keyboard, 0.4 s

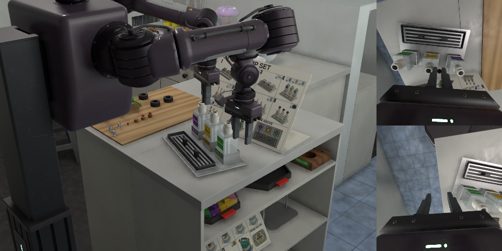R 156 623 1216, 0 100 0, -63 0 77, 40. L 55 598 1461, 0 100 0, -42 0 91, 10. Base. Camera 783, -1 43 90, 100 1 0

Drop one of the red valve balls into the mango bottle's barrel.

R> d1 s1 L> d27 r8 s20 x10
